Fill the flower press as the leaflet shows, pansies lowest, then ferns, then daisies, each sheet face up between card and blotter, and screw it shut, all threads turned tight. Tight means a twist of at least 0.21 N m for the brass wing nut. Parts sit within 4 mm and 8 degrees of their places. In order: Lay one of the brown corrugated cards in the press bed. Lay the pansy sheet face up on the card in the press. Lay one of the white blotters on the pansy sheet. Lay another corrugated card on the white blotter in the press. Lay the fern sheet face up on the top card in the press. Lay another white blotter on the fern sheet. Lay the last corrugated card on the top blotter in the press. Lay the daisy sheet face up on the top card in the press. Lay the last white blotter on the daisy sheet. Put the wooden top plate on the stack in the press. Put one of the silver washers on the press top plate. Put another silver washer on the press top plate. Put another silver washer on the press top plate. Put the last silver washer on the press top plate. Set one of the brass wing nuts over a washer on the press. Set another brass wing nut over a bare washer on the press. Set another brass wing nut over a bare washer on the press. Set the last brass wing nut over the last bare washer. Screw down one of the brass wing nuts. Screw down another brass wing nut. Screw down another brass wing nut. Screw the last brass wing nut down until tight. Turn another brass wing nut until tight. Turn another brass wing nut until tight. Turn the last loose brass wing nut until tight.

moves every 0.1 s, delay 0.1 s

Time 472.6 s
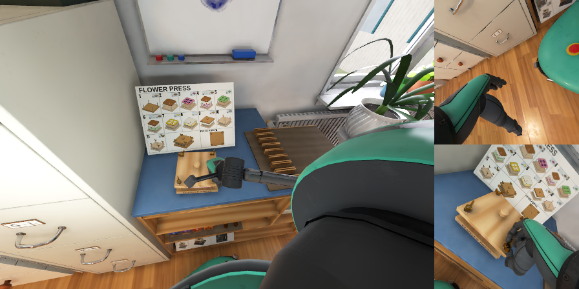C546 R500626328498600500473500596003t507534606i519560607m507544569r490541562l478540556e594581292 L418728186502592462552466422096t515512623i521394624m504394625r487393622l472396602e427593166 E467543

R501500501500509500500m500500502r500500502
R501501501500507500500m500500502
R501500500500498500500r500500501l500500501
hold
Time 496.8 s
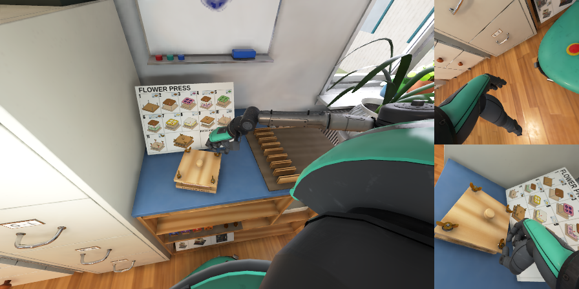C546 R504621358505600506404503529003t518533606i518560607m506543574r490540565l479539559e598548312 L418728186502592461552466422096t515512623i521394624m504394625r487393622l472396602e426593166 E467543

R499500501495473502500t500500501i500501501
R499500501493481504500
R500501501494472502500
R499500501497456501500
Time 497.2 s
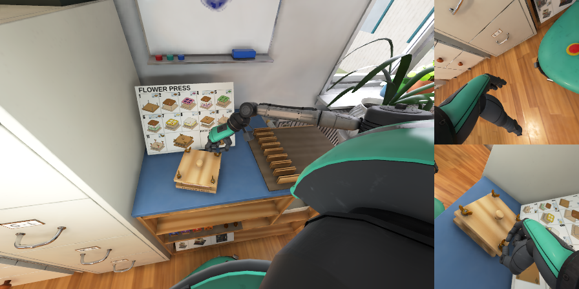C546 R504620358501600501400501492003t518534606i518561608m506544574r490540566l479539559e594551314 L418728186502592461552466422096t515512623i521394624m504394625r487393622l472396602e426593166 E467543

R498500500499446500500
R498499500499444500500
R499500499499444499500e451509521
R500500499499444499500
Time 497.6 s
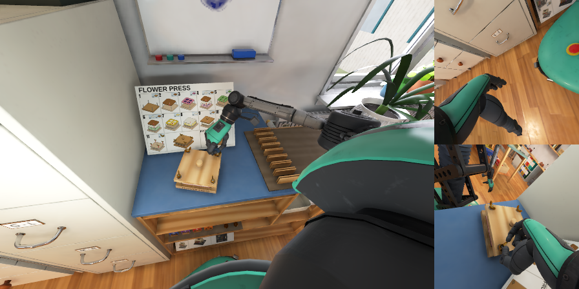C546 R503620358499600500432499427004t518534607i518561608m506544574r490540566l479539559e579560321 L418728186502592461552466422096t515512623i521394624m504394625r487393622l472396602e426593166 E467543

R501499499500443499500
R500499499500447499500e458497513
R500499500500465499500
hold
